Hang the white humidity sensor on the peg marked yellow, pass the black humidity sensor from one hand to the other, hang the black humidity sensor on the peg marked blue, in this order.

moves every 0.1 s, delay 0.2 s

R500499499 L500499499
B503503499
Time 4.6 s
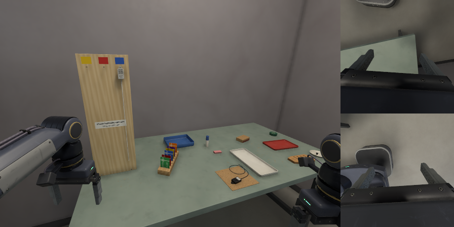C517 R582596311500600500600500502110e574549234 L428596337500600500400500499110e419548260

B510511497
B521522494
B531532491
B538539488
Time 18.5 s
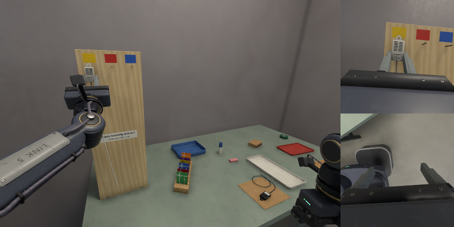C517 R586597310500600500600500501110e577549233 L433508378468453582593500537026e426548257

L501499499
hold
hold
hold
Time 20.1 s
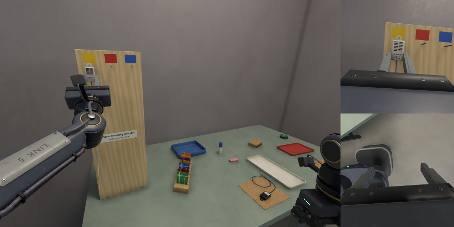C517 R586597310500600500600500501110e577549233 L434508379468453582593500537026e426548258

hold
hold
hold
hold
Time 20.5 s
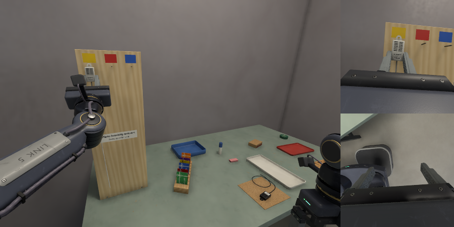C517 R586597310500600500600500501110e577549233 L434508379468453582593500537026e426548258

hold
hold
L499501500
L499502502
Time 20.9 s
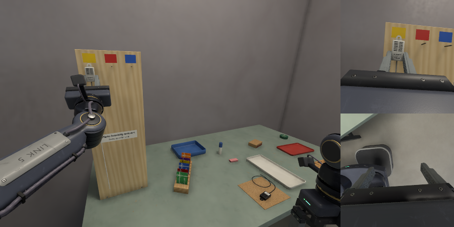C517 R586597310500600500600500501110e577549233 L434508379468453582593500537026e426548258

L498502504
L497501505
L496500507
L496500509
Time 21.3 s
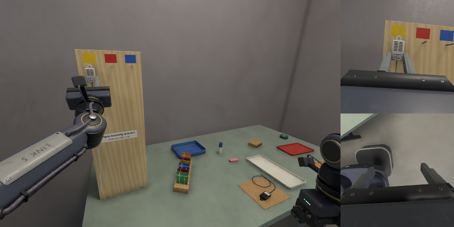C517 R586597310500600500600500501110e577549233 L433509380468453582593500537026e427548259

L496499508
L497499506
L498499502
hold
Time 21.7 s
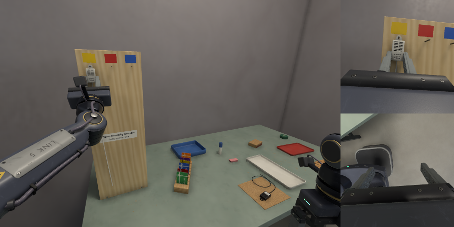C517 R586597310500600500600500501110e577549233 L432509384468453582593500537026e428548262

hold
hold
hold
hold
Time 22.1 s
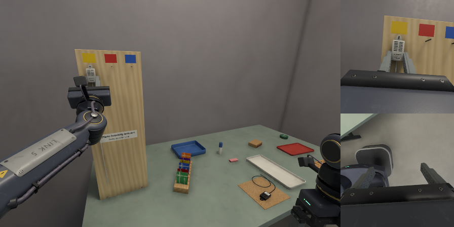C517 R586597310500600500600500501110e577549233 L431509384468453582593500537026e428548262

hold
hold
hold
hold
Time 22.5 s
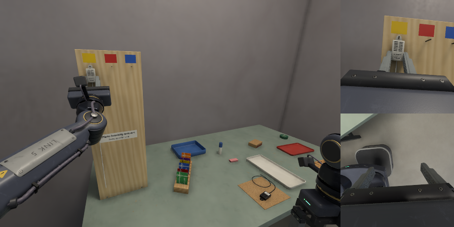C517 R586597310500600500600500501110e577549233 L431509384468453582593500537026e428548262

hold
hold
hold
hold
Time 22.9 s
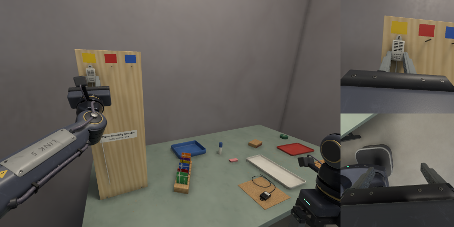C517 R586597310500600500600500501110e577549233 L431509384468453582593500537026e428548262

hold
hold
hold
hold
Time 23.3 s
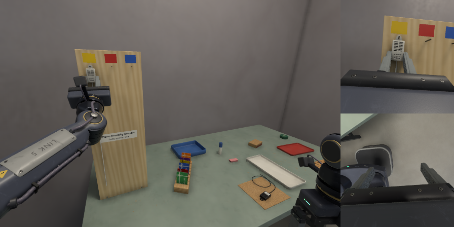C517 R586597310500600500600500501110e577549233 L431509384468453582593500537026e428548262

hold
hold
hold
L499499499501500500524
hold
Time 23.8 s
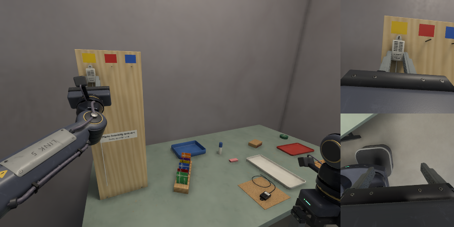C517 R586597310500600500600500501110e577549233 L431509384468453582593500537026e428548262

hold
hold
hold
hold
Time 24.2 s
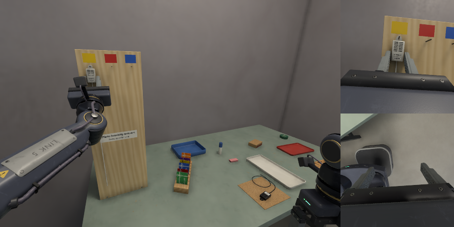C517 R586597310500600500600500501110e577549233 L431509384468453582593500537046e428548262

hold
hold
hold
hold
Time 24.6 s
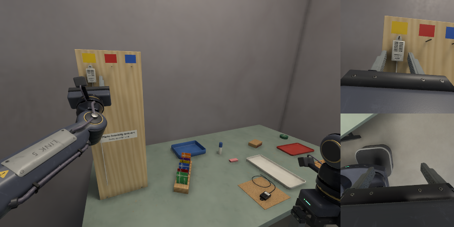C517 R586597310500600500600500501110e577549233 L431509384468453582593500537050e428548262

R501500503501502500460 L501499496
R503501509502504499460 L503499492
R506503518503508498460 L506499485
R508505526504512497460 L510500480
R511507533505515497469 L514500476
R512507537506516497500 L517499474
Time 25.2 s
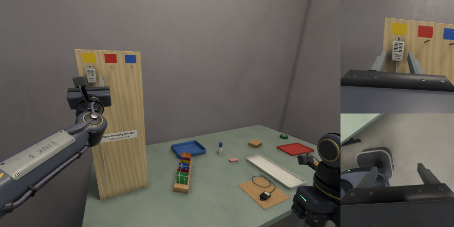C517 R588598315502600502600498493080e578549238 L433509381468453582593500537050e427548258

R513507540507517496500 L518499475
R513507541507518496500 L517499478
R513508540507518496500 L511499485
R513507540507518496500 L508499490
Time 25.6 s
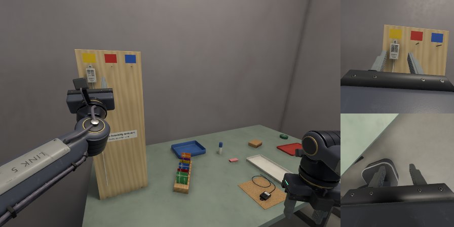C517 R593601331508599509595495469057e580549250 L440509371468452582593500537050e424548253

R513507540507518496500
R513507539507517496500
R514507539507517496500
R514507539507518496500
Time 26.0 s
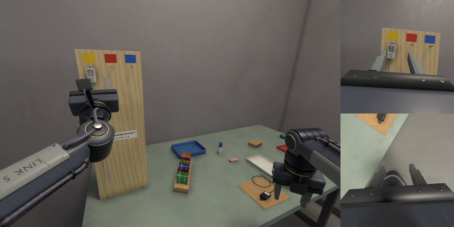C517 R598604348516598515584494446057e581551263 L443509368468453582593500537050e424548252

R514507539507518496500
R513507540507518496500
R513509539507517496500
R513512537506515496500
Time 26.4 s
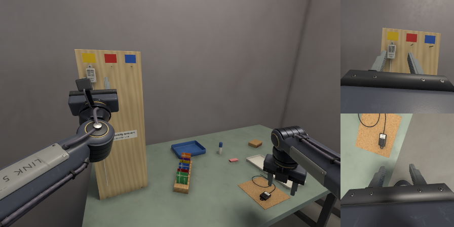C517 R603607363525595518569496428057e581554274 L443509368468453582593500537050e424548252

R511520533505512496500
R509527528504509497500
R507533523
R506533518
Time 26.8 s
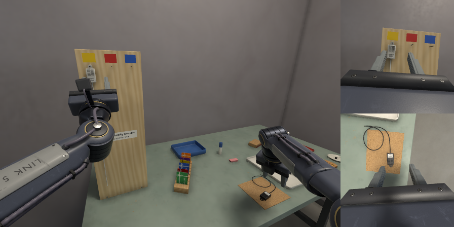C517 R609614379534592519550499414057e579561292 L443509367468453582593500537050e424548252

R504525511501500500500
R502517506
R501507502
hold
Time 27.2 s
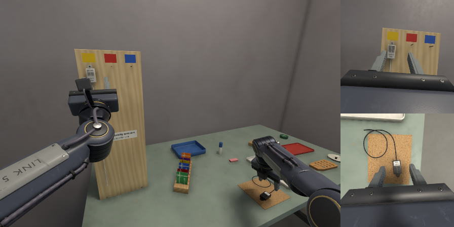C517 R611627386536591519548500412057e580566298 L443509367468453582593500537050e424548252

hold
R499499499
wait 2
R499498499
hold
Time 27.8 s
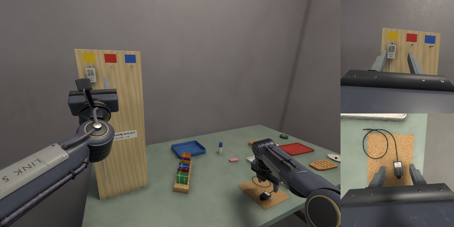C517 R612628387535591520548500412057e580566298 L443509367468453582593500537050e424548252

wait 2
R498502498500500500490
R496506497
R494512495
R493516494500499500500
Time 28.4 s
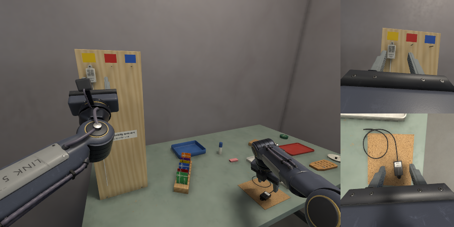C517 R611629387535591519548500412057e580566298 L443509367468453582593500537050e424548252

R493519495
R494520496
R497518497
R499513498
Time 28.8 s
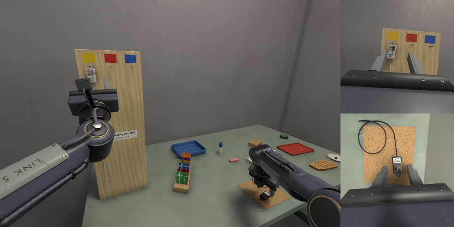C517 R609634385535591520549500413047e579565297 L443509367468453582593500537050e424548252

R500508499
R499505499
hold
R500500499
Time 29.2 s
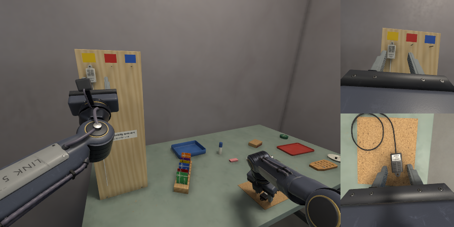C517 R608641385535591520549500413047e579566298 L443509367468453582593500537050e424548252

hold
R500499499500500500460
R499499499500500500460
R499499500500500500460
R499499500500500500463
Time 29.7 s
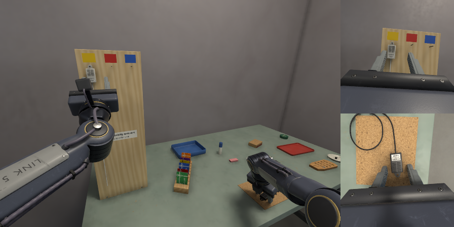C517 R608641384535592520549500413044e580566298 L443509367468453582593500537050e424548252

R500499499
hold
hold
hold
hold
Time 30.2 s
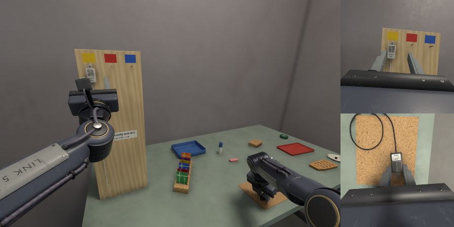C517 R608641384535592519549500413026e579566298 L443509367468453582593500537050e424548252

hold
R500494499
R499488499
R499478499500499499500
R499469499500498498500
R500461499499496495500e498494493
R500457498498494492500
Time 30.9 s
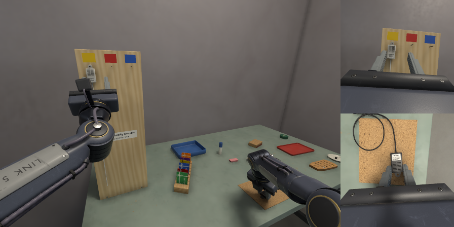C517 R608635384536591520550499413026e579564296 L443509367468453582593500537050e424548252

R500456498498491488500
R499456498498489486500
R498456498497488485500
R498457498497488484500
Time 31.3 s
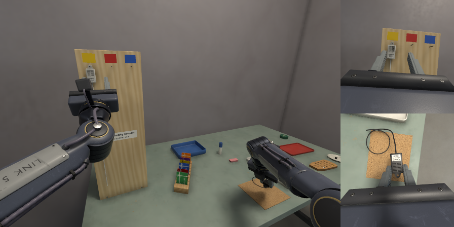C517 R608621384543588521556493418026e577562294 L443509367468453582593500537050e424548252

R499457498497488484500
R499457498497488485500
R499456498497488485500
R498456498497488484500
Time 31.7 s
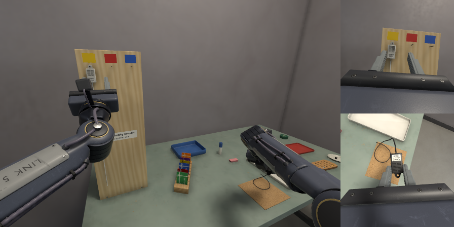C517 R607601384558576527567474431026e573557288 L443509367468453582593500537050e424548252

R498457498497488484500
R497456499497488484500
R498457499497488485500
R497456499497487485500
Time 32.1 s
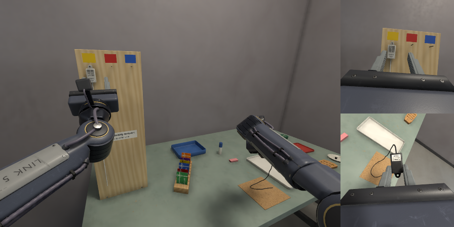C517 R606583383568564535570456444026e571554284 L443509367468453582593500537050e424548252

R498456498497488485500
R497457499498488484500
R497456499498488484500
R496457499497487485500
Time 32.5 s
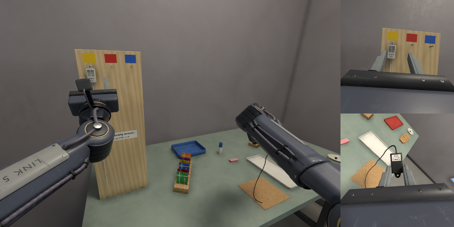C517 R605565383574550545567438459026e570552280 L443509367468453582593500537050e424548252

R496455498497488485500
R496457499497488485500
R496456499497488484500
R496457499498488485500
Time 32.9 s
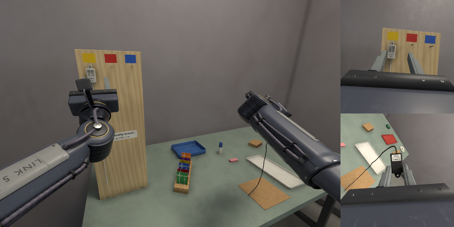C517 R604548383574536557558423473026e570550275 L443509367468453582593500537050e424548252

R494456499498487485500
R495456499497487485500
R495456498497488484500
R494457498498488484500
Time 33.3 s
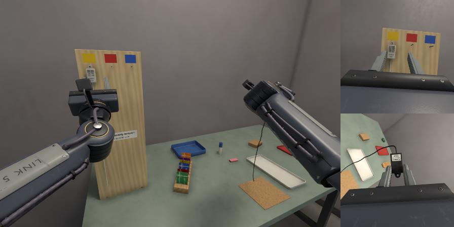C517 R602530383569524568544411486026e571550273 L443509367468453582593500537050e424548252

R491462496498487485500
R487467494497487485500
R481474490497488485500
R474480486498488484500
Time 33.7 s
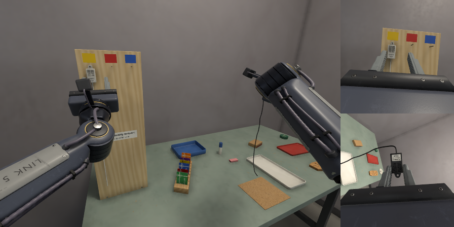C517 R599514382560512579525403497026e572549270 L443509368468453582593500537050e424548252

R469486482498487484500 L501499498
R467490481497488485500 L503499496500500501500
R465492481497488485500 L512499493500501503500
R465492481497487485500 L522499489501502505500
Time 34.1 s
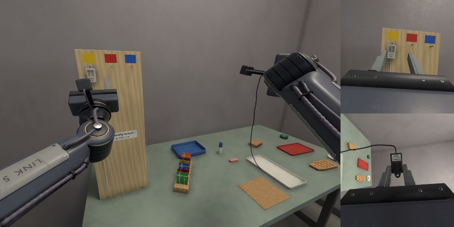C517 R588506377547503588502400503026e575548260 L443509367468452582593500537050e424548252

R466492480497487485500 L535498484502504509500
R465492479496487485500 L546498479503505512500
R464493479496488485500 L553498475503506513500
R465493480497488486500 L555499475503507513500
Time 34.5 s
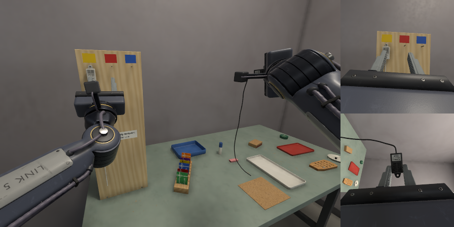C517 R574503369531499595480402506026e578548252 L454509363476448582594509533050e424548251

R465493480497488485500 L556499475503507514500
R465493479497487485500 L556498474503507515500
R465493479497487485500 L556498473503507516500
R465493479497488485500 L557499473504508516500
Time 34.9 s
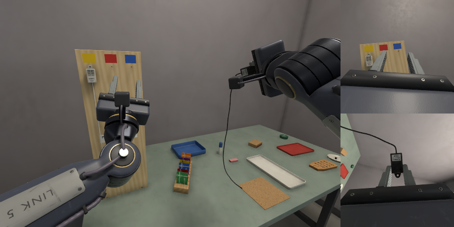C517 R559501361514499599458409505026e580549248 L477509353494442581593526525050e424548251

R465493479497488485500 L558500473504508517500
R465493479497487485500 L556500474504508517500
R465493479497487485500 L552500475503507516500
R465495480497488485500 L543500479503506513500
